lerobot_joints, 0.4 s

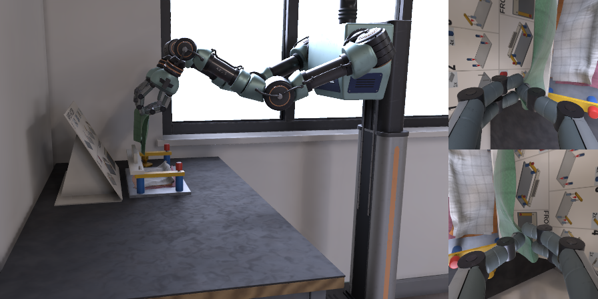R joints 60 -12 59 0 -88 4, 762 -83 250, 49 20 -85, 86 3 51, 1, tips 0 -6 145, 12 6 147, -12 18 144. L joints 58 -13 62 -3 -88 8, 759 87 251, 51 -16 -85, -86 -3 -51, 0, tips 0 1 143, 12 -8 146, -12 -13 145. Torso joints 706. Base. Camera 821 1580 426, -20 -96 -19, -98 20 1
{"right_j1.pos": 59.7, "right_j2.pos": -12.4, "right_j3.pos": 59.2, "right_j4.pos": 0.5, "right_j5.pos": -88.0, "right_j6.pos": 4.2, "right_grip.pos": 1, "right_thumb_x.pos": 0.0, "right_thumb_y.pos": -6.3, "right_thumb_z.pos": 144.7, "right_index_x.pos": 11.5, "right_index_y.pos": 6.4, "right_index_z.pos": 147.5, "right_middle_x.pos": -11.5, "right_middle_y.pos": 17.6, "right_middle_z.pos": 144.5, "left_j1.pos": 58.3, "left_j2.pos": -13.2, "left_j3.pos": 61.8, "left_j4.pos": -2.6, "left_j5.pos": -88.5, "left_j6.pos": 7.8, "left_grip.pos": 0, "left_thumb_x.pos": 0.0, "left_thumb_y.pos": 0.7, "left_thumb_z.pos": 143.3, "left_index_x.pos": 11.5, "left_index_y.pos": -8.2, "left_index_z.pos": 146.3, "left_middle_x.pos": -11.5, "left_middle_y.pos": -12.6, "left_middle_z.pos": 144.7, "t1.pos": 705.7, "forward.pos": 0.0, "left.pos": 0.0, "turn_left.pos": 0.0}

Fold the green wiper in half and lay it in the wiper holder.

{"right_j1.pos": 61.8, "right_j2.pos": -11.7, "right_j3.pos": 51.8, "right_j4.pos": 0.7, "right_j5.pos": -75.7, "right_j6.pos": 2.9, "right_grip.pos": 0, "right_thumb_x.pos": 0.0, "right_thumb_y.pos": 3.1, "right_thumb_z.pos": 140.1, "right_index_x.pos": 11.5, "right_index_y.pos": -5.1, "right_index_z.pos": 142.6, "right_middle_x.pos": -11.5, "right_middle_y.pos": 18.3, "right_middle_z.pos": 144.6, "left_j1.pos": 60.1, "left_j2.pos": -12.3, "left_j3.pos": 54.9, "left_j4.pos": -2.2, "left_j5.pos": -76.4, "left_j6.pos": 6.7, "left_grip.pos": 0, "left_thumb_x.pos": 0.0, "left_thumb_y.pos": -5.0, "left_thumb_z.pos": 140.3, "left_index_x.pos": 11.5, "left_index_y.pos": 1.1, "left_index_z.pos": 142.4, "left_middle_x.pos": -11.5, "left_middle_y.pos": -10.5, "left_middle_z.pos": 143.8, "t1.pos": 705.8, "forward.pos": 0.0, "left.pos": 0.1, "turn_left.pos": 0.0}
